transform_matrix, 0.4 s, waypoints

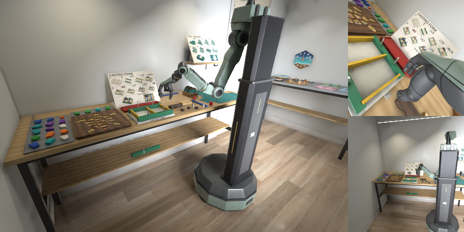R 315 480 116, 4 2 -100, 90 44 4, 65, tips 19 14 148, 30 97 150, 8 98 149, -13 48 79. Base. Camera -779 1112 488, 77 -50 -39, -54 -84 1
matrix: -0.443 0.896 0.040 0.315 0.897 0.443 0.016 0.480 -0.003 0.043 -0.999 0.116; gripper: 0.065; thumb: 0.019 0.014 0.148; index: 0.030 0.097 0.150; middle: 0.008 0.098 0.149; ring: -0.013 0.048 0.079
base: 0.000 0.000 0.000

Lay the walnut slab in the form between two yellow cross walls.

matrix: -0.167 0.985 0.040 0.324 0.986 0.168 -0.002 0.412 -0.008 0.039 -0.999 0.112
